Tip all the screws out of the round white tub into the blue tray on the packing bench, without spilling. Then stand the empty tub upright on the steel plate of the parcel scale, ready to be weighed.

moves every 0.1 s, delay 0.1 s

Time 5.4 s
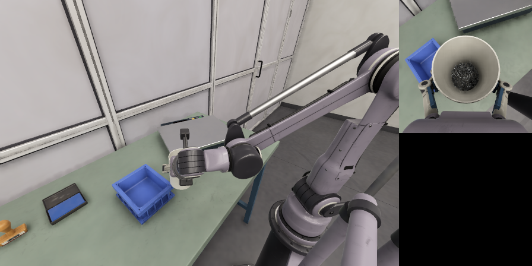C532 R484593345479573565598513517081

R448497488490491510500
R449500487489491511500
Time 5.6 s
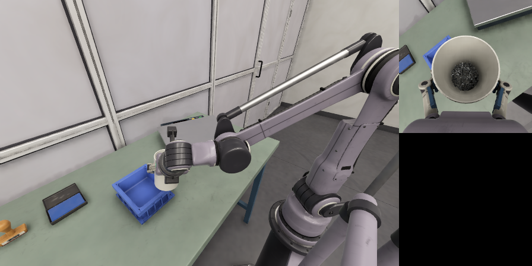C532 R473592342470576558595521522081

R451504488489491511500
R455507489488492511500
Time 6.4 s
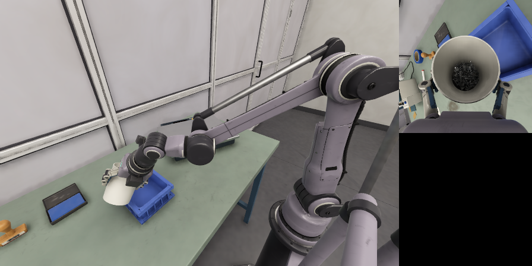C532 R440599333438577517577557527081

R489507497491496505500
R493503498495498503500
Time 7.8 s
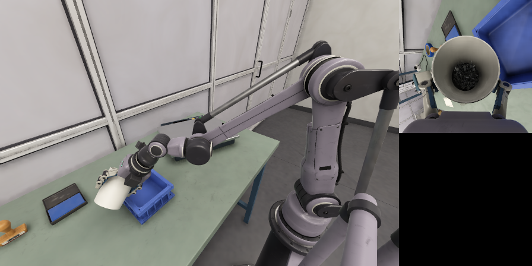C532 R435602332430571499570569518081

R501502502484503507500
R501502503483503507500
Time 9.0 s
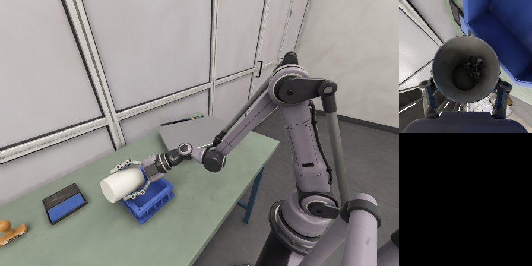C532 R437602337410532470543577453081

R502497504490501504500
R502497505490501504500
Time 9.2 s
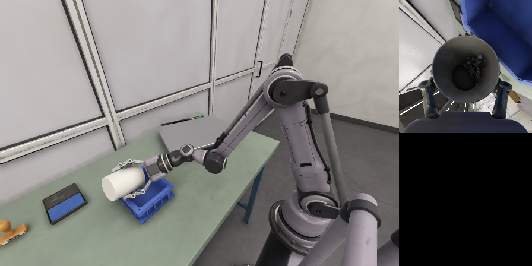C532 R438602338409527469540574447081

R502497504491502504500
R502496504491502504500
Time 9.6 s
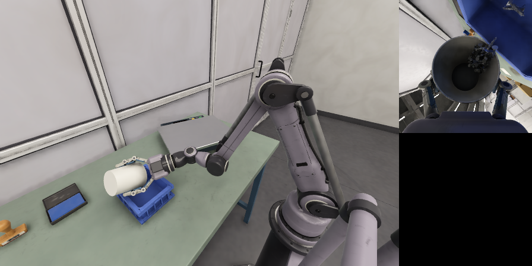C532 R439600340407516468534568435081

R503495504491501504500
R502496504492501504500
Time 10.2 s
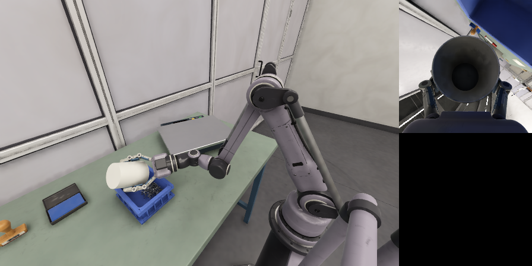C532 R440598342405505468528559424081

hold
hold
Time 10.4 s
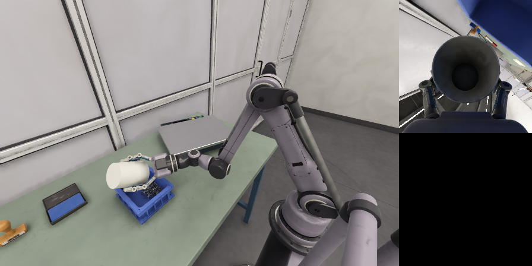C532 R440598342405505468528559424081

hold
hold
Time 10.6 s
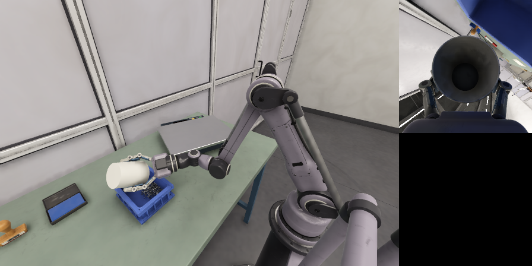C532 R440598342405505468528559424081

hold
hold
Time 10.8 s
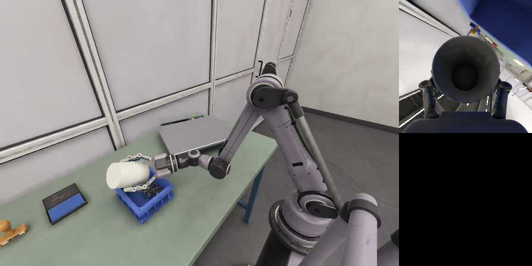C532 R440598342405505468528559424081

hold
R501499502502500498500
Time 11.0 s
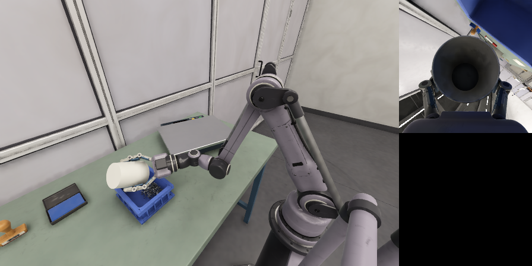C532 R440598342405505468528559424081

R503497505504500497500
R505495509508499495500
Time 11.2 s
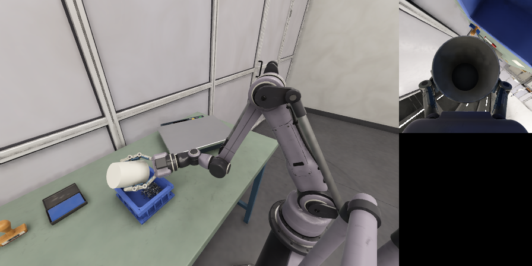C532 R441598343405507468529560426081

R507493512512499493500
R510493515515499491500
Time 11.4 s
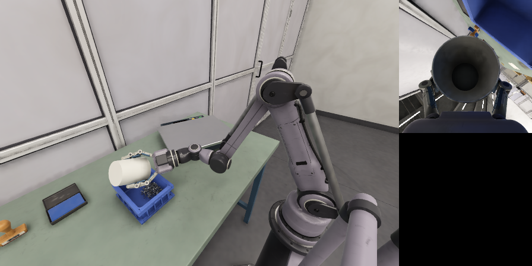C532 R442596345406513468533564430081

R511493517516499490500
R511493518516499490500
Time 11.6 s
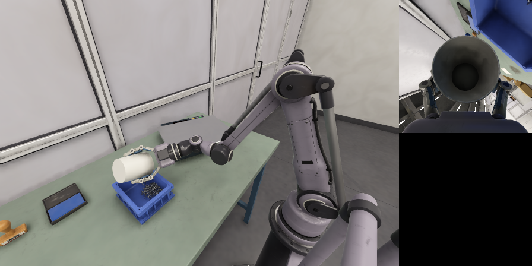C532 R444595349408524470538569439081

R511494519515499490500
R512495520515498490500
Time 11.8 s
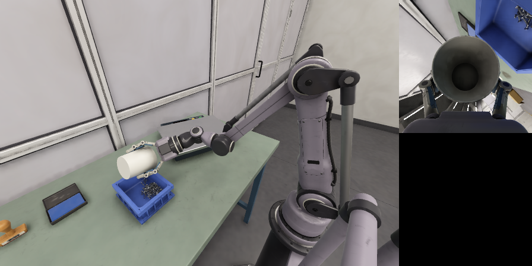C532 R446594353410534472544573448081

R513496522516498491500
R513496523516499491500
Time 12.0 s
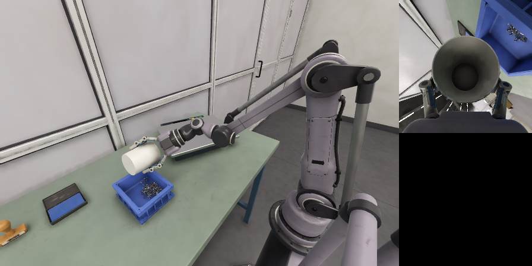C532 R449593357414544475550575457081

R514496525516499490500
R516497526516499490500
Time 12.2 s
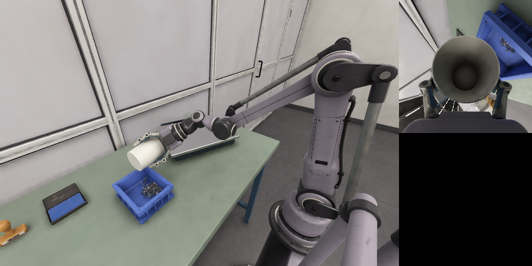C532 R452592363417553481556576467081

R517498527516499490500
R517499530516499490500
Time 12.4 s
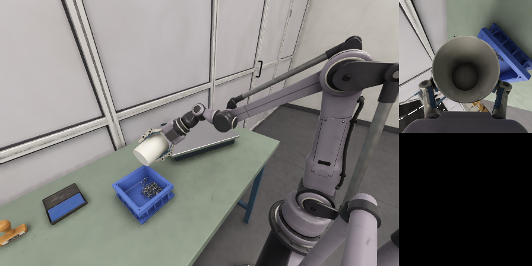C532 R456591368422561487562575477081

R518499531516498490500
R520499533516498490500
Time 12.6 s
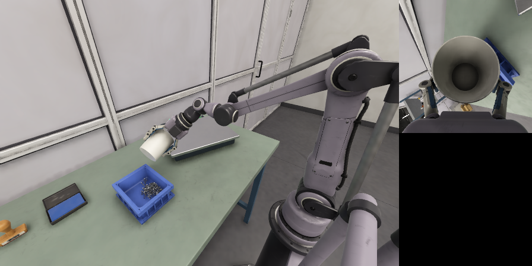C532 R459591375427568494568572487081

R520500535516499490500
R521500537517499490500
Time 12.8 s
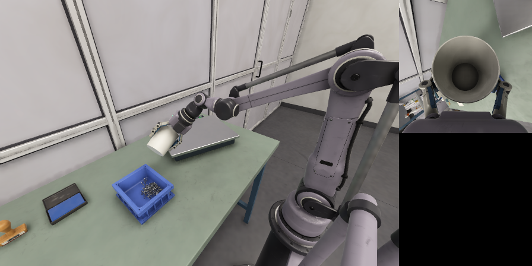C532 R464591382432573501573568497081

R522500537517499490500
R523501538516499490500
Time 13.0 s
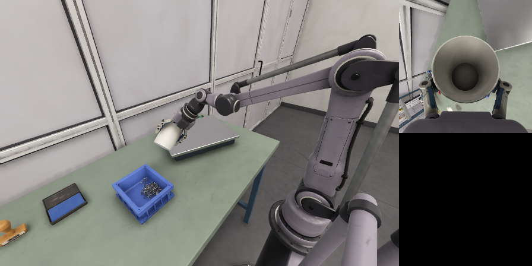C532 R468591391437577510578562506081

R524501539516499490500
R524502541516499490500
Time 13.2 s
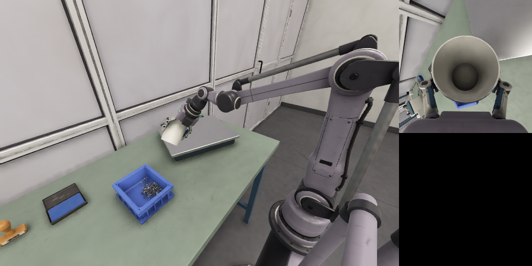C532 R473591399443580519582555514081

R524502541516499490500
R524502541516499490500
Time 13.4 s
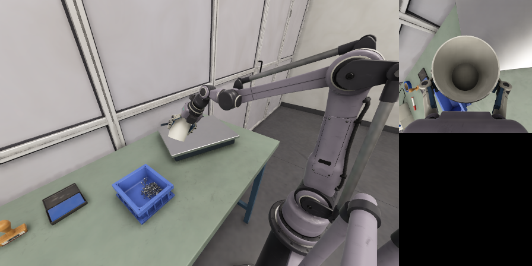C532 R478592408449581528586547521081

R524503541517499490500
R523504540517499490500
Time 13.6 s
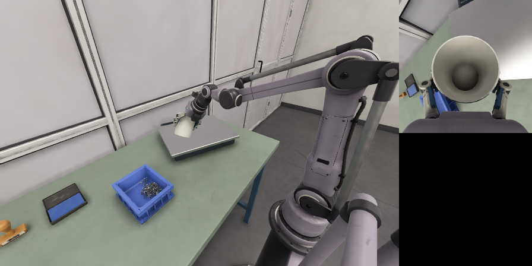C532 R484592417454581537589537527081

R523505539516499490500
R522506537516499490500
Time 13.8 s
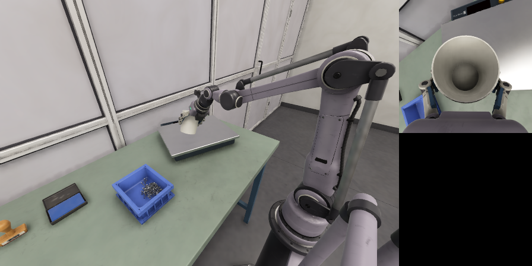C532 R489593426460579547591527532081

R521508535516499490500
R518510531516499490500
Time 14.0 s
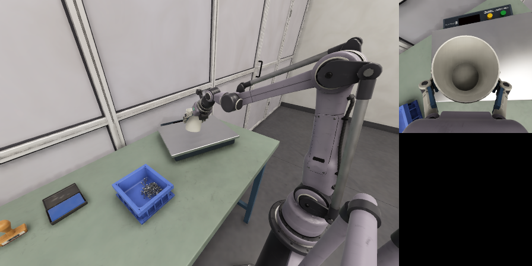C532 R493595434465575556592516536081

R515513526514499491500
R510520517508499495500
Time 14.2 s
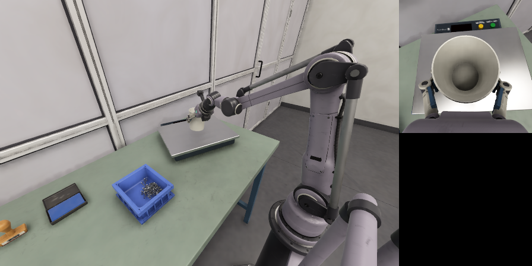C532 R497597441470570564592505538081

R505526508503500498500
R502523502
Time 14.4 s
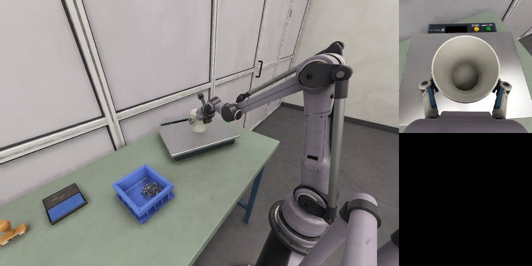C532 R499602444471568567592501539081

R500516500
R500510500
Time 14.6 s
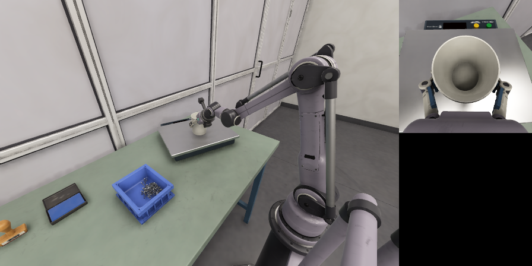C532 R499606444472568568592500538081

R500507500
hold
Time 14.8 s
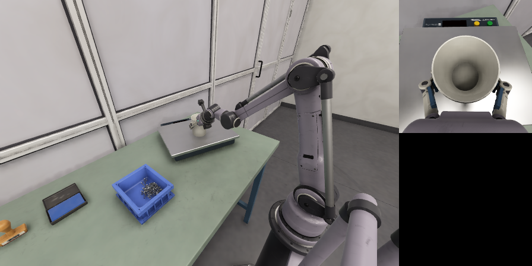C532 R499608444472568568592500538081

hold
R500502500500499499525
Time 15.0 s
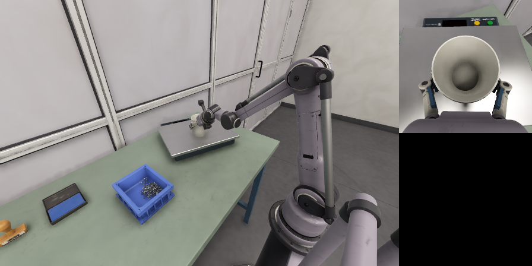C532 R499608444471568568592501538081

hold
R500501500500500500500
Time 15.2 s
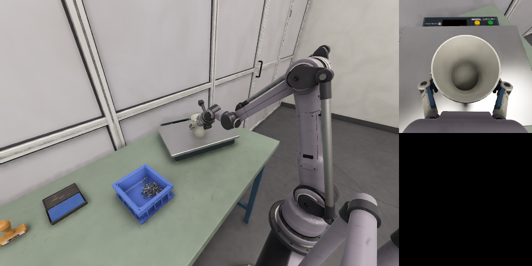C532 R499609444471568568592500539089

hold
R500499499
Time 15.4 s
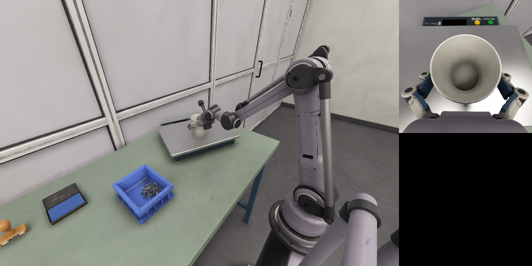C532 R499609444471568568592500539106

R501495497
R502488494
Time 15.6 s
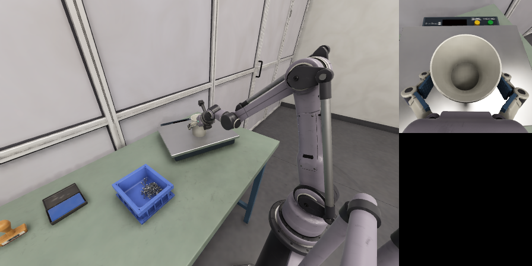C532 R499609444471568568592500539106

R505477488
R507466482
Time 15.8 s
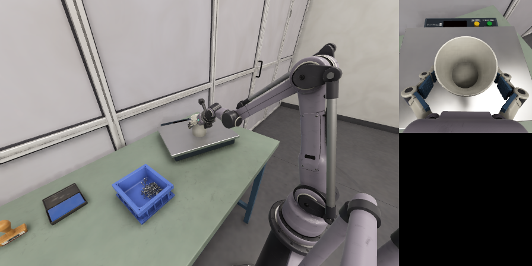C532 R500605442471568568592500539106

R509459478
R509457477
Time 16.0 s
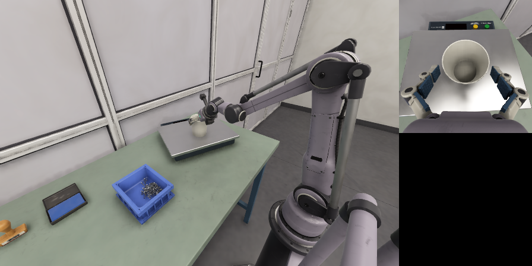C532 R502597438471568567592500539106

R509458479
R508462481
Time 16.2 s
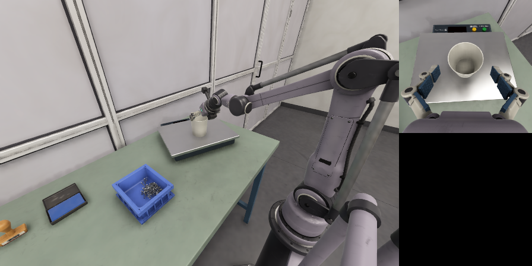C532 R504588433472568567592500539106

R506472486
R503483492
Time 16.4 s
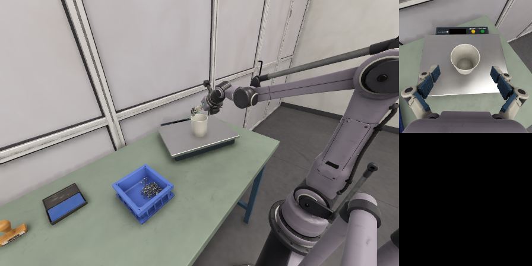C532 R506580429472568567592500539106

R501492496
hold
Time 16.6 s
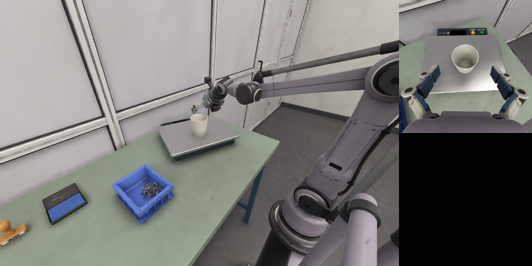C532 R506577428472568567592500539106

hold
hold
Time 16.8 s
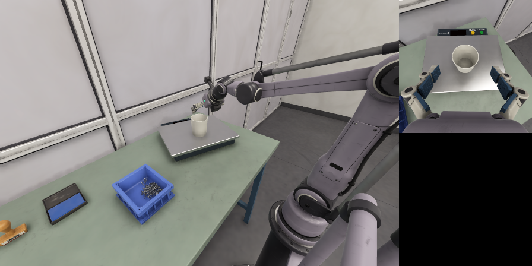C532 R506577427471568568592500539106

hold
hold
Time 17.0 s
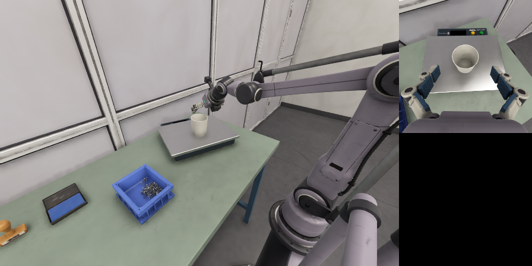C532 R506577427471568568592500539106

hold
hold
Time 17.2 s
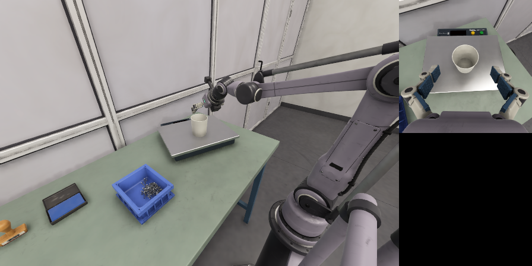C532 R506577427471568568592500539106

hold
hold
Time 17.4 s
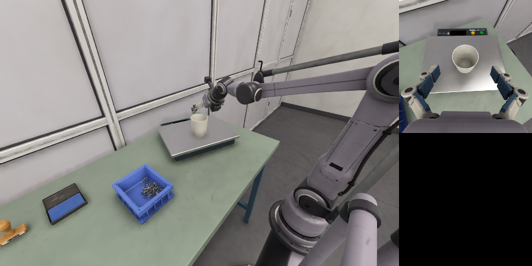C532 R506577427471568568592500539106

done
